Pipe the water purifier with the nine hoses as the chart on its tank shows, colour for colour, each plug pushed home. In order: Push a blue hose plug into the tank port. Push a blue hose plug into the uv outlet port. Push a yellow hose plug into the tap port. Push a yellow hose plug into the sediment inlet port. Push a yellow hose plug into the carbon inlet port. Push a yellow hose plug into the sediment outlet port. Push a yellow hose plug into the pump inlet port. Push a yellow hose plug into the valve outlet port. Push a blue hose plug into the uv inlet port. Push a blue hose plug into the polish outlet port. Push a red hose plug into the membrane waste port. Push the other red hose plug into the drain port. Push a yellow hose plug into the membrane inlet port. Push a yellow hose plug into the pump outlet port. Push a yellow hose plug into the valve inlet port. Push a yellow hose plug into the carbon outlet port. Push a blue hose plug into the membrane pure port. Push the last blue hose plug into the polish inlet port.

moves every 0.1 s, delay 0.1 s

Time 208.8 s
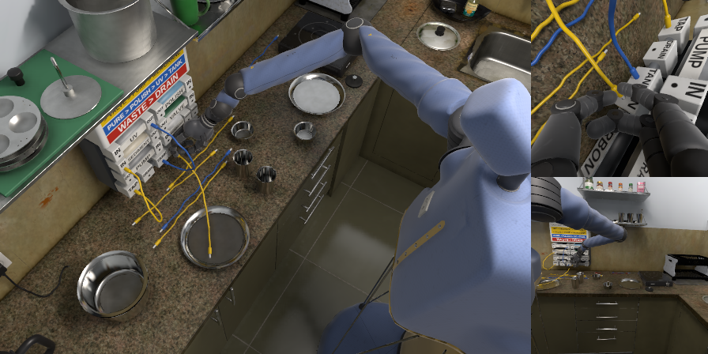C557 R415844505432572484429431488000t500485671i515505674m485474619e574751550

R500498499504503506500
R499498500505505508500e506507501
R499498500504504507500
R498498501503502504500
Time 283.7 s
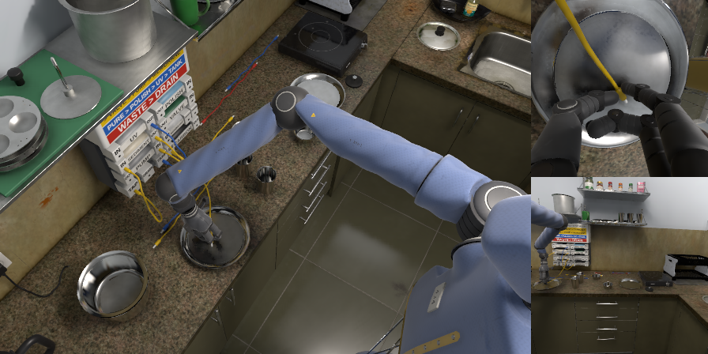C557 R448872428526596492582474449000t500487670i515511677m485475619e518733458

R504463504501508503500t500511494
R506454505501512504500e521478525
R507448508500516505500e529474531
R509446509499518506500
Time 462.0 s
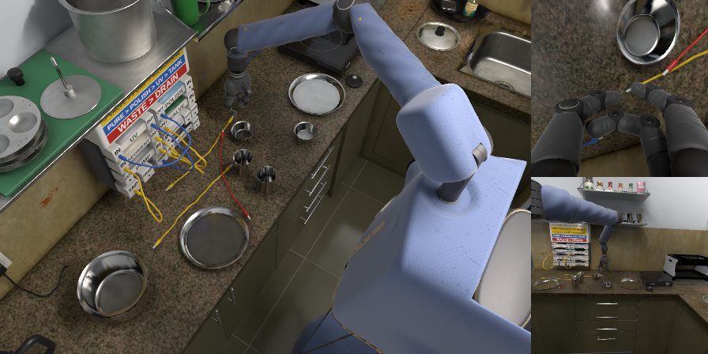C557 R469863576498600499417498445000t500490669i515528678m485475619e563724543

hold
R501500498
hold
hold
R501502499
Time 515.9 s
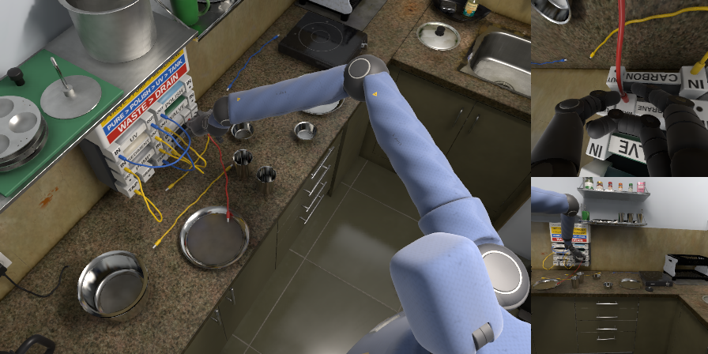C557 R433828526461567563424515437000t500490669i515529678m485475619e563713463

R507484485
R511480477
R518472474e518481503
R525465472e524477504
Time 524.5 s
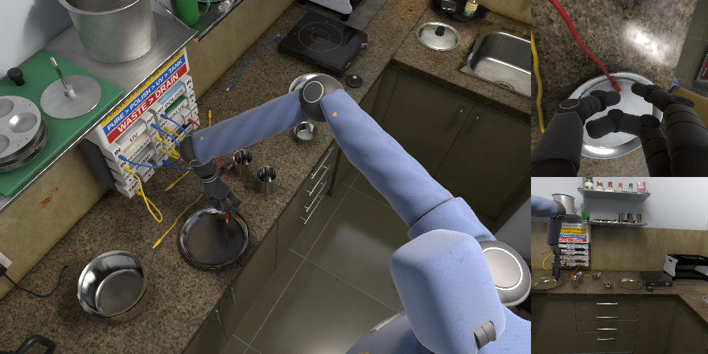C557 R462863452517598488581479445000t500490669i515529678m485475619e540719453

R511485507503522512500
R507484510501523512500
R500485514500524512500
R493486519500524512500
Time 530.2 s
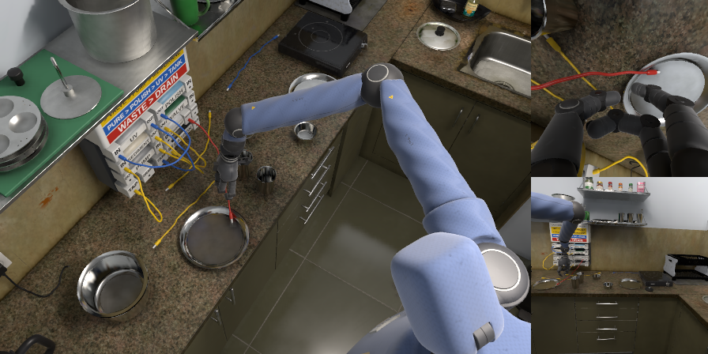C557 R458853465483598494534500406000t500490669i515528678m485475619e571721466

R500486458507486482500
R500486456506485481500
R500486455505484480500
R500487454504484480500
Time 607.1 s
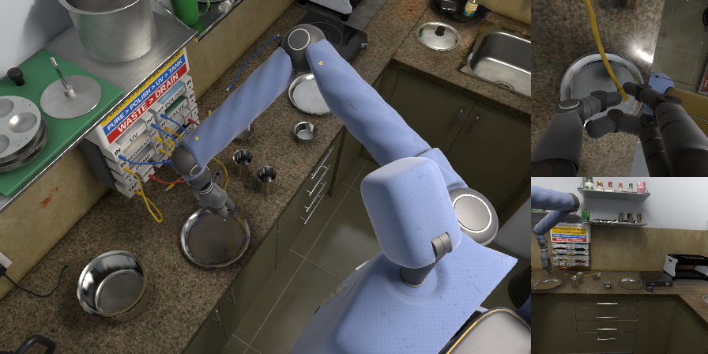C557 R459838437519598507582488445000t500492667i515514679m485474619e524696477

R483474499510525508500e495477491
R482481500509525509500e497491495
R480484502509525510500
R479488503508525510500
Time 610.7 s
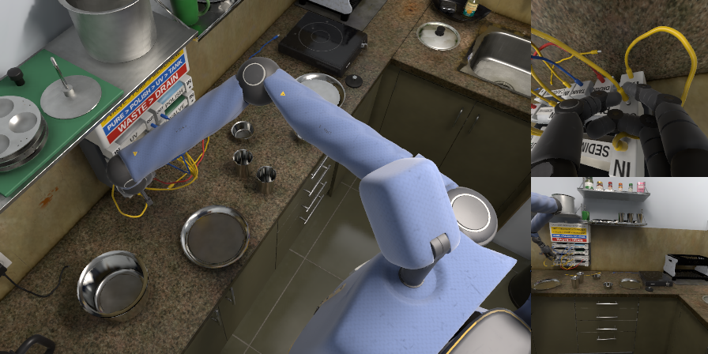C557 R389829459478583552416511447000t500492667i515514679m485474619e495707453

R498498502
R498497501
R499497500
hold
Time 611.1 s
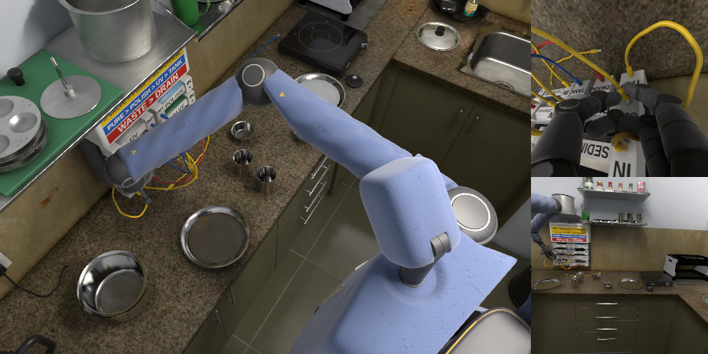C557 R388829459479583552416511447000t500492667i515514679m485474619e495707453

hold
R499497499
R498496499500500500500
R498495499501499501500
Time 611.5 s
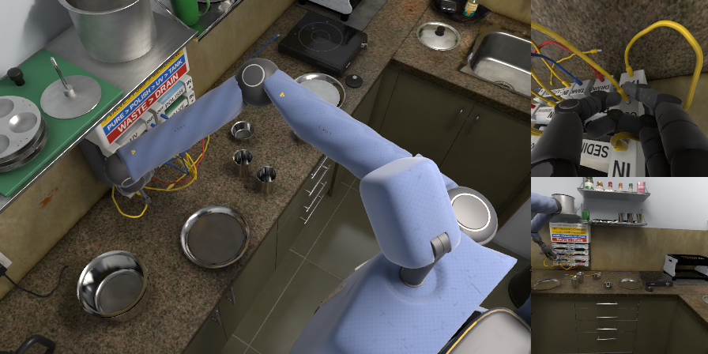C557 R388828459479583552416511447000t500492667i515514679m485474619e495707453

R498495499501498502500
R498496499501498502500
R498497500501498502500
R498498501503496505500
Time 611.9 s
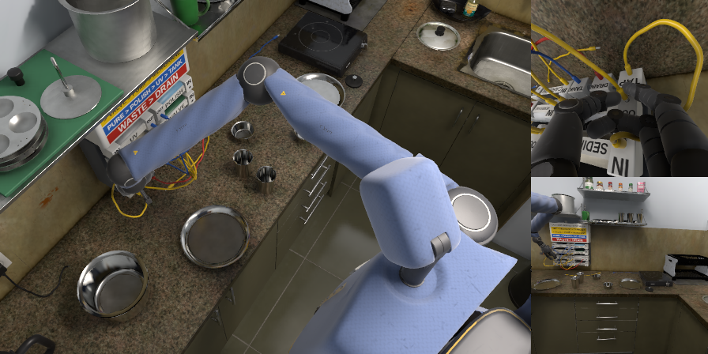C557 R388828459475582552417510445000t500491668i515513678m485474619e496706454

R497498502505494508500e509496509
R495497502504495507500
R494496503
hold
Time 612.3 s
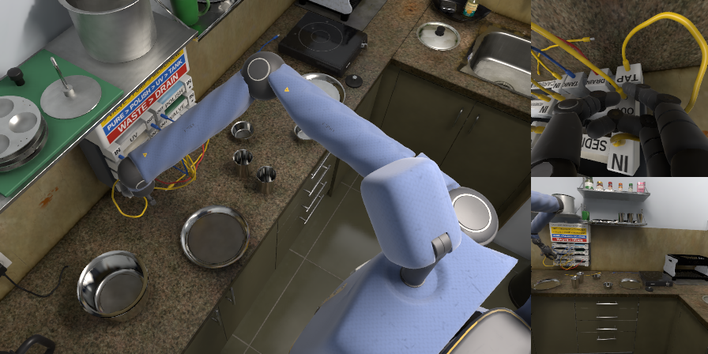C557 R386828460465577554420506440000t500491668i515512678m485474619e498705456

R498499502t500501500
Rt500503497
Rt500505495
hold
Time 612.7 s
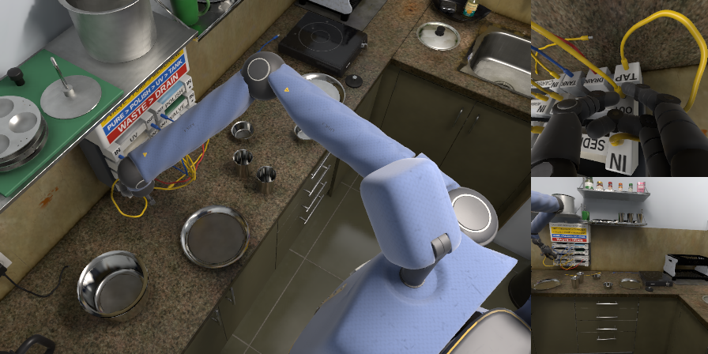C557 R386828460465577554420506440000t500489667i515511677m485474619e498705456

Rt500508494
Rt500511493
Rt500493501i500509500
Rt500486504i500510498
Rt500483503i500510498
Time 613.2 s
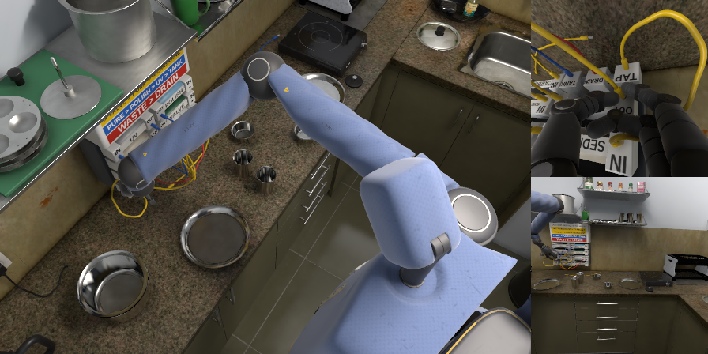C557 R386828460465576554420506440000t500487666i515515677m485474619e498705457

Rt500493502i500511498
Rt500503501i500509502
Rt500508500i500504503
Ri500499503
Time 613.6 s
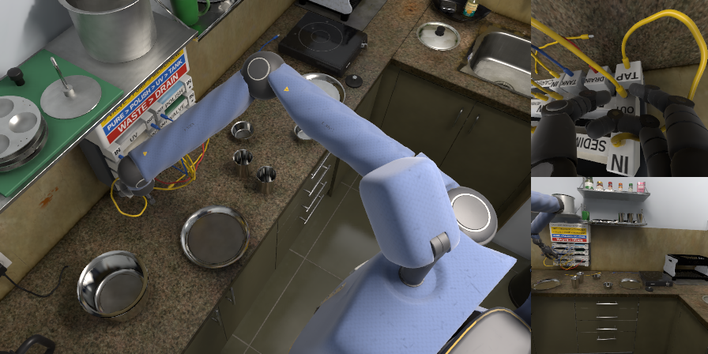C557 R386828461465576554420506440000t500478670i515527676m485474619e498705457

hold
hold
hold
R505500496500498503500
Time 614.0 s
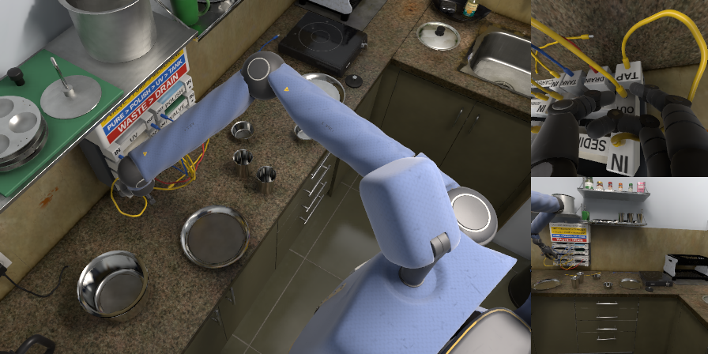C557 R386828461465576555420506440000t500482669i515525678m485474619e498705456

R510501493500497506500
R512501493500496507500
R511500493500496507500
R507499495
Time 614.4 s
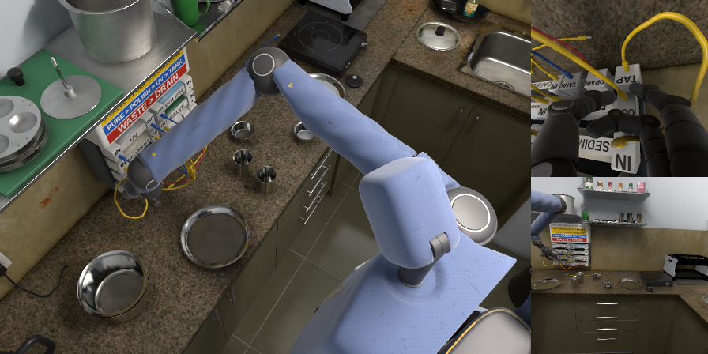C557 R389828459457573553422500437000t500482669i515525678m485475620e504704462

R503499497499499502500
hold
hold
hold
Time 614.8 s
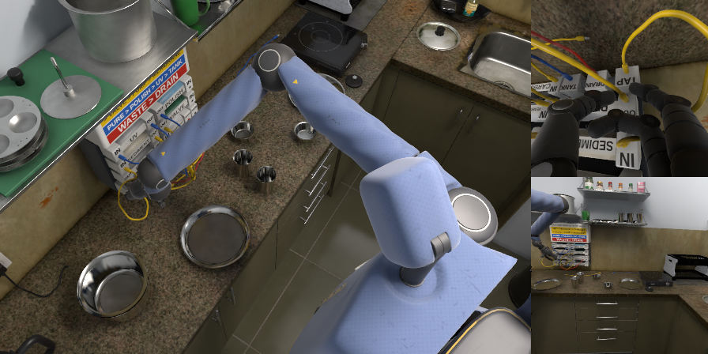C557 R390829458454572552423498436000t500482669i515525678m485475620e505704463

Rt500513499i500490500
Rt500515498i500479492
Rt500512499i500478492
Ri500483492
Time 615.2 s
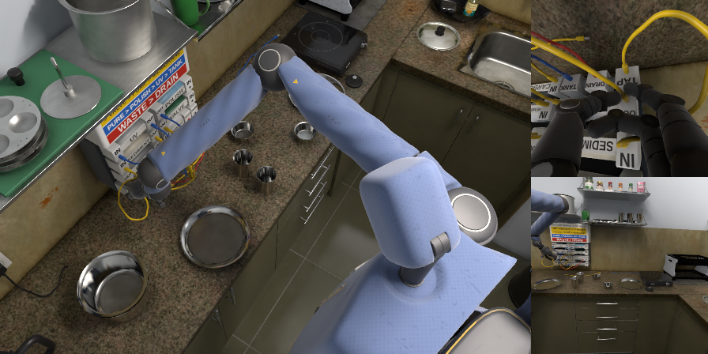C557 R390829458454572552423498436000t500493669i515512675m485475620e505704463

R500498498t500509495i500482492
Rt500512492i500479489
Rt500513492
Rt500515491
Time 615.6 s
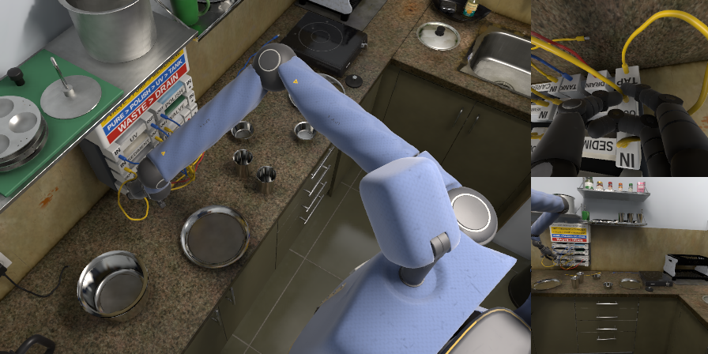C557 R390829458455572552423498436000t500494669i515510674m485475620e505704463

Rt500516490
Rt500517489
Rt500518489
hold
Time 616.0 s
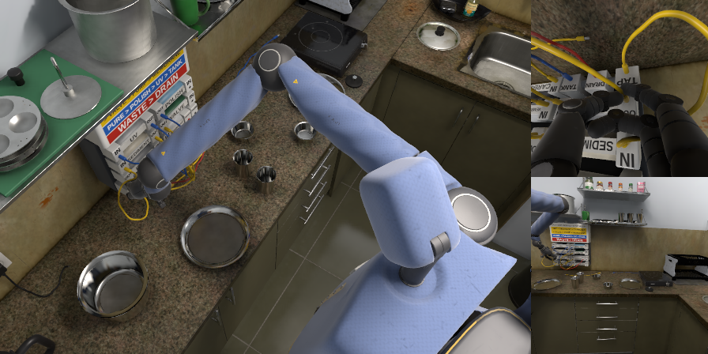C557 R390829458455572552423498436000t500495668i515511674m485475620e505704463

hold
hold
R500498498
hold
hold
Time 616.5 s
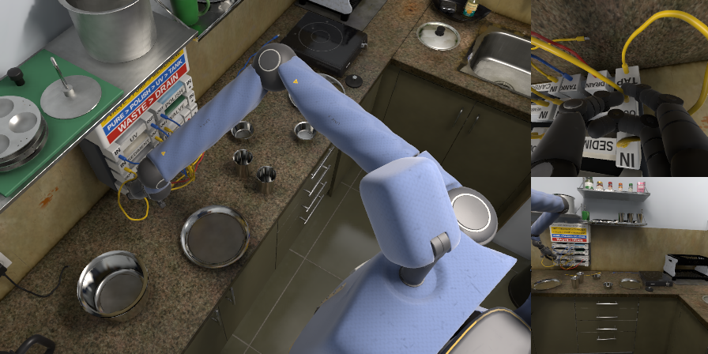C557 R390828458455572552423498436000t500496668i515512674m485475620e505704463

R495498502
R490498505
R487498508t500502500e496503497
R485498510t500505496
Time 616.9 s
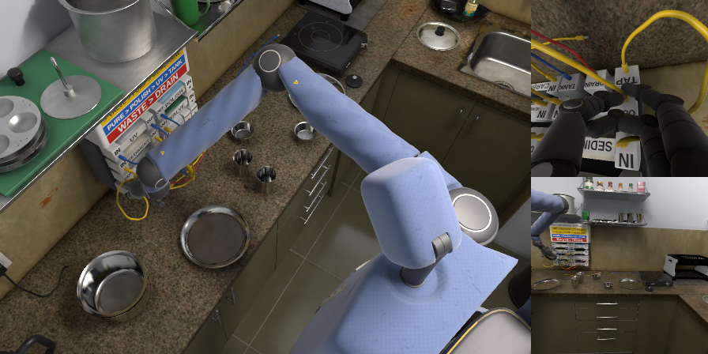C557 R389828459455573552423498436000t500495668i515510674m485475620e504705463

R484499510t500508493
R486499509t500511492
Rt500518490
Rt500525486
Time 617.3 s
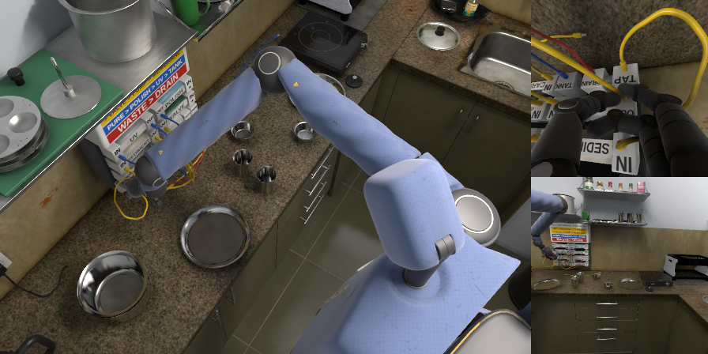C557 R387829459455573551424498435000t500492666i515506671m485474619e504705462

R495496505
R500496500
R501496498
R502496497t500504501
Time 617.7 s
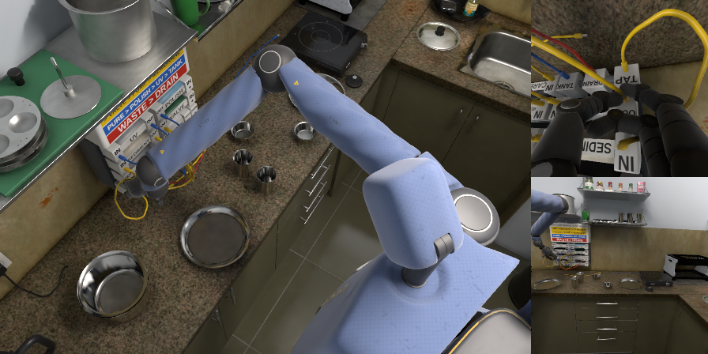C557 R388829459454572552424498436000t500496666i515509672m485475619e505705463

R502496496t500507500
Rt500511496
Rt500515491
Rt500516491
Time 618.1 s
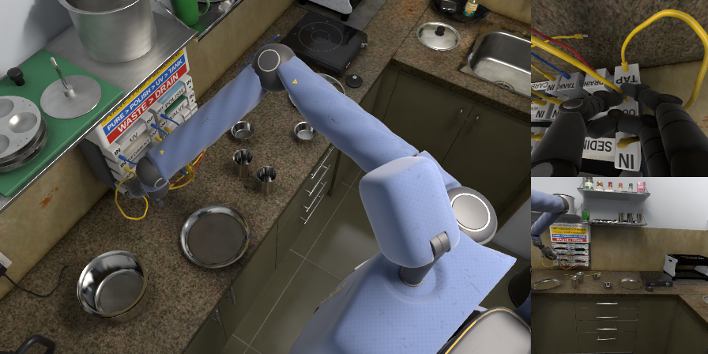C557 R389828459454572552423498436000t500496668i515510674m485475620e505705463

Rt500503496i500507500
Rt500496498i500513501
Rt500488500i500515502
Rt500486500i500518503
Rt500495501i500514502
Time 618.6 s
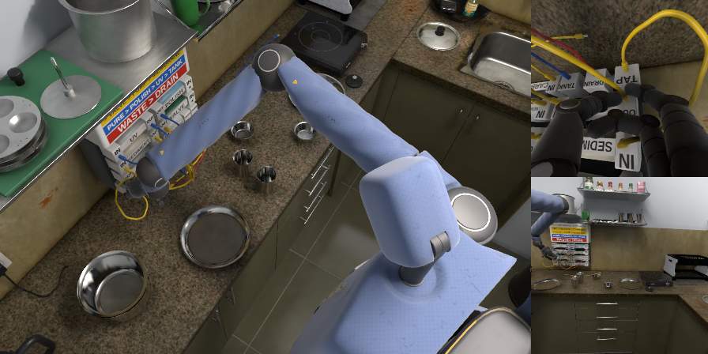C557 R389828459454572552423498436000t500489667i515522675m485475620e505705463

Rt500503501i500506502
Rt500506501i500500501
Rt500504501i500497501
Rt500502501
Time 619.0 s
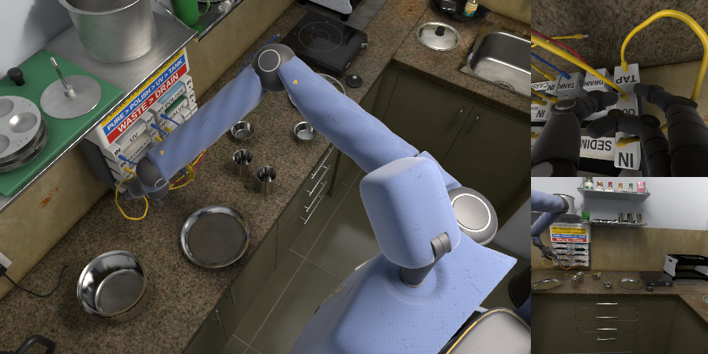C557 R389828459454572552423498436000t500489668i515531678m485475620e505705463

hold
hold
R502493496
R505488493e501493500
R510483484e500488498
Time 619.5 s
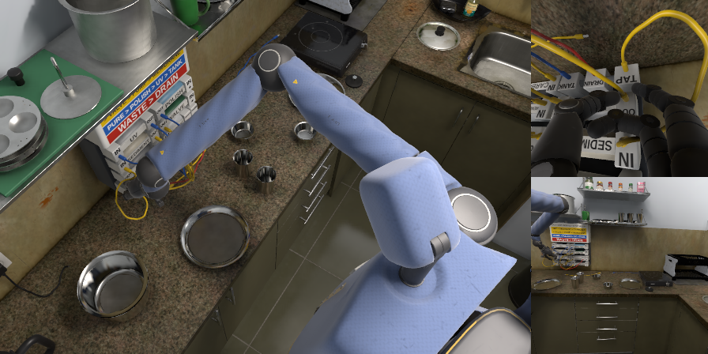C557 R389827458454572552423498436000t500490669i515529678m485475620e505703463

R516480474e500486497
R525479463m500500499e499487496
R533480458e499485495
R539479457500501500500e499485495
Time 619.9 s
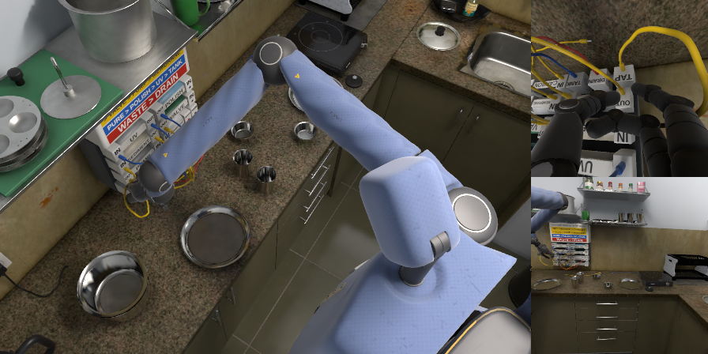C557 R397819447454572552423497436000t500490669i515528678m485475619e505695462

R543479462499502500500e502483497
R550482471498503500500e508482502
R556487481497504501500e514485508
R561490490496505501500e520488514
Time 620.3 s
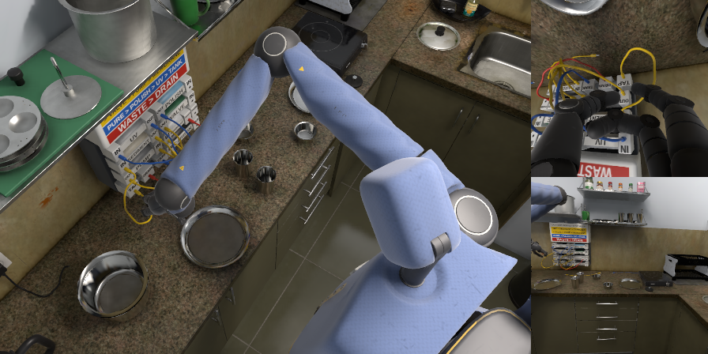C557 R417812433454572551422495438000t500490669i515528678m485475619e509687462

R562492496495506502500e522484513
R560494505494508502500e527481515
R556494514494509502500e537486524
R554495525492510502500e551494534
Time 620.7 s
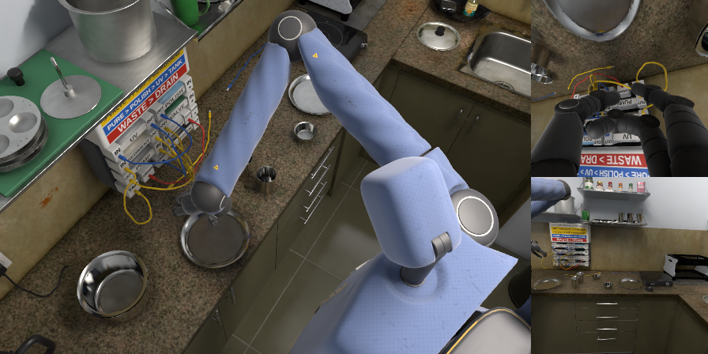C557 R442809433455574550417487445000t500490669i515528678m485475619e520680469

R551497533492511503500e562502542
R546498538491511503500e570506542
R541499540491511503500e574508539
R537498541492511503500e578509536
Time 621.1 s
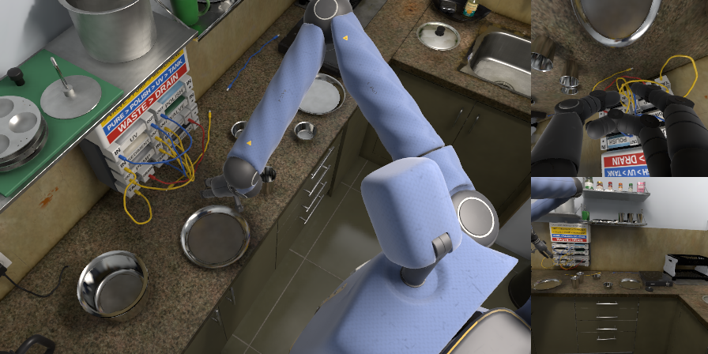C557 R462808448459578547411477460000t500490669i515528678m485475619e548680486

R535498542492511504500e580513531
R533499543492511504500e583515527
R532499546492511503500e584517522
R530500549492511503500e581518516
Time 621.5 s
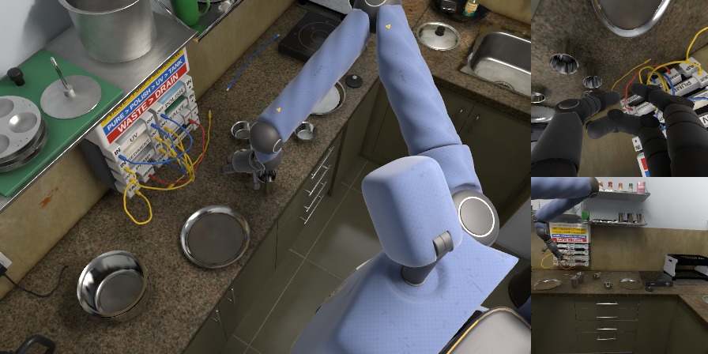C557 R477808467462581544408468478000t500490669i515528678m485475619e581685496

R527502552492512504500e576520511
R522505555492512504500e568522507
R516509556493512503500e557524505
R509512558493511503500e543523503
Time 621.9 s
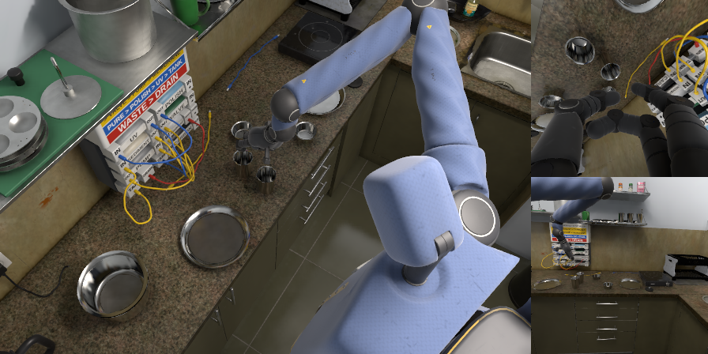C557 R488810490465584540407462498000t500490669i515528678m485475619e608693500

R502515557494510503500e528520502
R495518556495509503500e513518502
R487521553496508502500
R480523551497507502500
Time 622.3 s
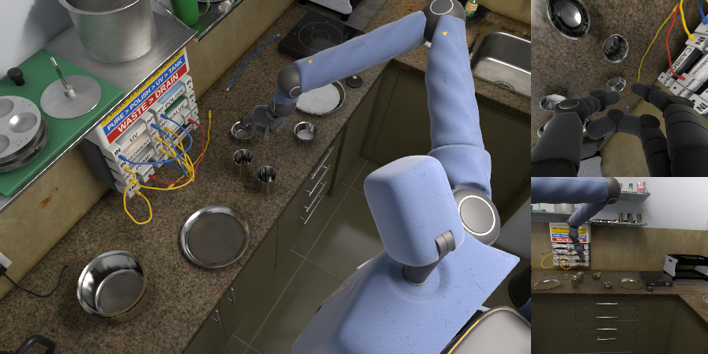C557 R488818514468587537410460515000t500490669i515528678m485475619e613700501

R475525547497506502500e476521505
R470527544498505502500e469519504
R466527541499504502500e462520503
R463528538499503501500e458522501
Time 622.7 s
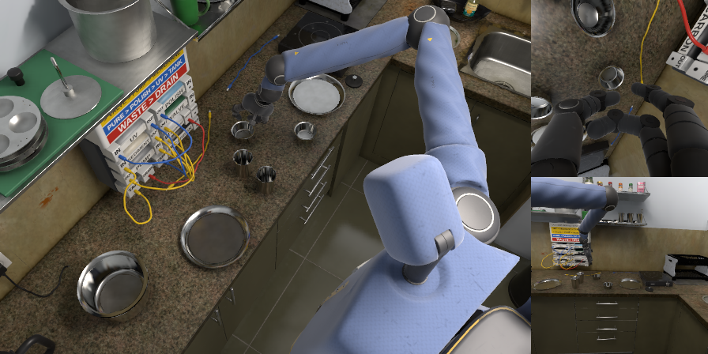C557 R477829535469588536412459525000t500490669i515528678m485475619e601707502

R462527537500503501500e454525500
R461529536500503501500e451528498
R462531535500502501500e451531496
R462532534500502501500e448533494
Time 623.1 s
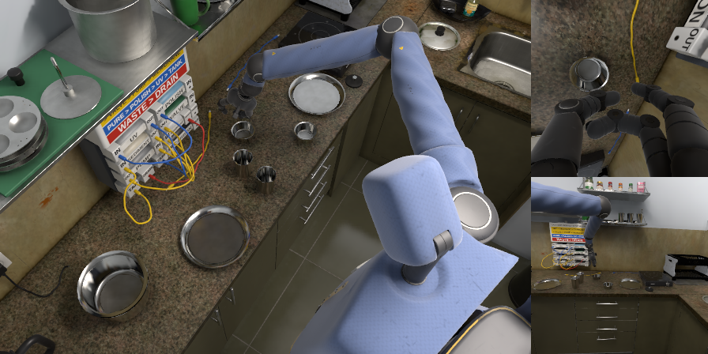C557 R462842552470589535414459530000t500490669i515528678m485475619e581717502

R463532534500502501500
R467533530500502501500
R471531526e451538486
R477529520501501501500e456535485
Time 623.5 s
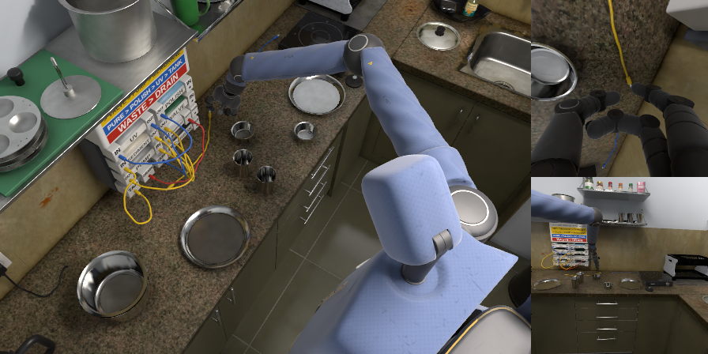C557 R449857567471589534415460533000t500490669i515528678m485475619e561731497

R483524513501501501500e465531486
R489519507e474526488
R494515503e482520490
R496508500
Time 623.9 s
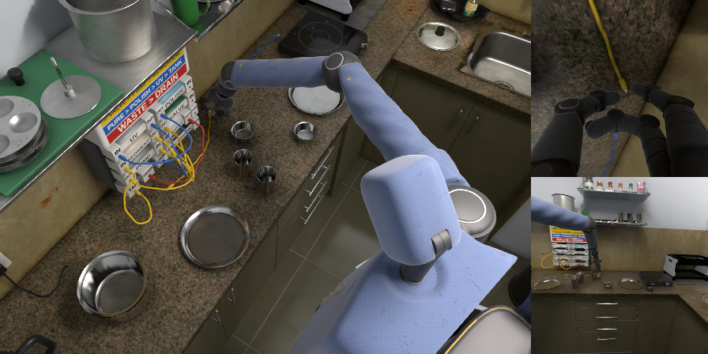C557 R443867574471589534415459534000t500490669i515528678m485475619e552739493

hold
hold
hold
hold
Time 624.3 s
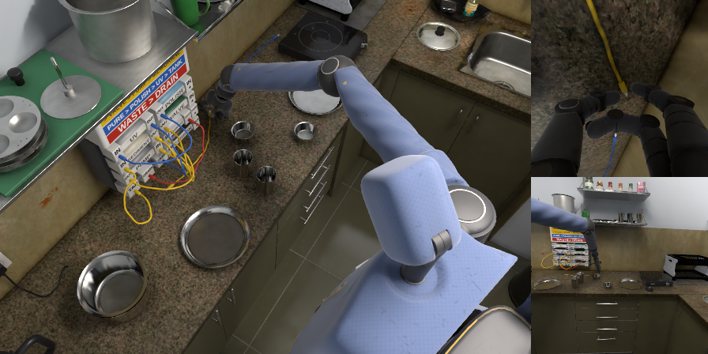C557 R442869574470589535415459534000t500490669i515528678m485475619e551740493

R497502500
R495506502
R495511503
R496512503501499501500
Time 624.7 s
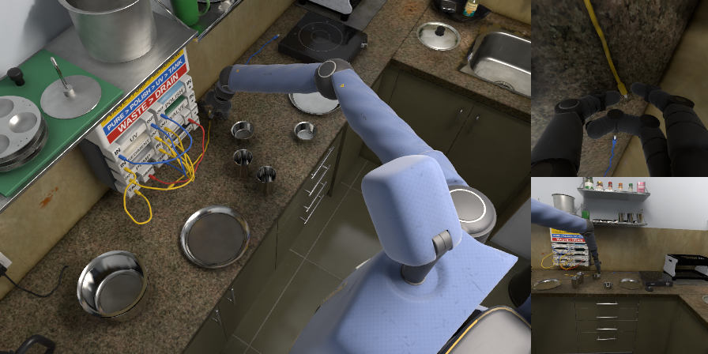C557 R441872575471589535415459534000t500490669i515528678m485475619e548743491

R498510501
R500505500
Rt500501499
Rt500501496
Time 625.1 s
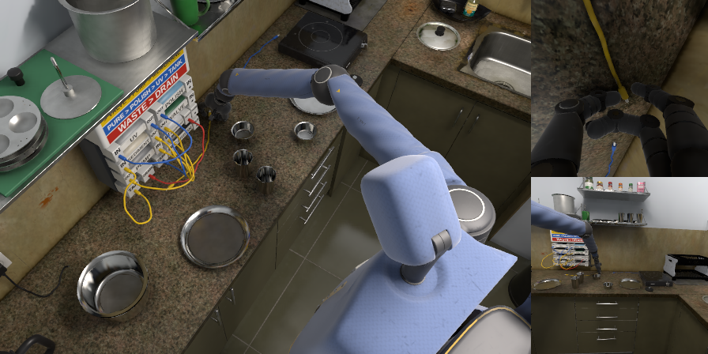C557 R440875576469589535415458533000t500491668i515528678m485475619e547746490

Rt500499497
Rt500497497
Rt500498497i500488500
Rt500500497i500484498
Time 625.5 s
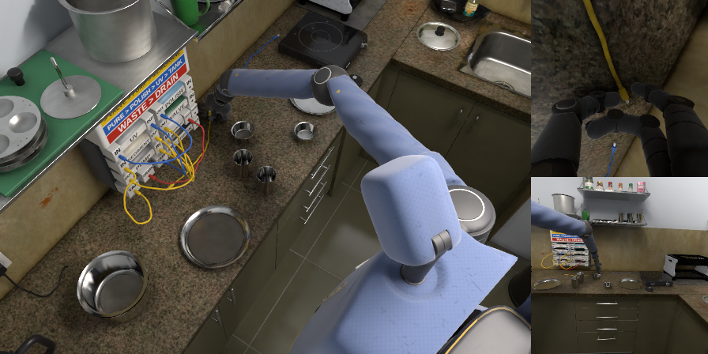C557 R440876576470589535415458533000t500490664i515526678m485475619e547747490

Rt500503497i500483497
Rt500502503i500481495
Rt500500505i500481493
Rt500499506i500480491
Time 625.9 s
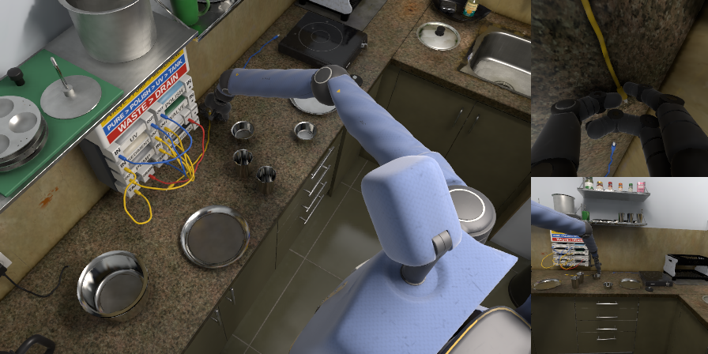C557 R440875576469588535416458533000t500492664i515514677m485475619e547746490

Rt500500506i500479490
hold
Rt500507499
R501503498t500511493
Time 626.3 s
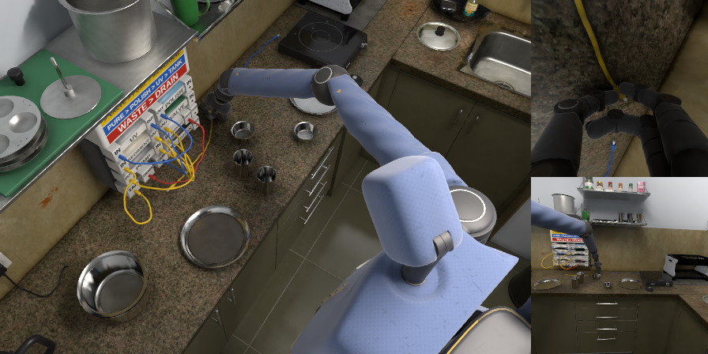C557 R440874576469588535416458533000t500488671i515508674m485475619e547746490

Rt500509494
Rt500507495
hold
R501502497
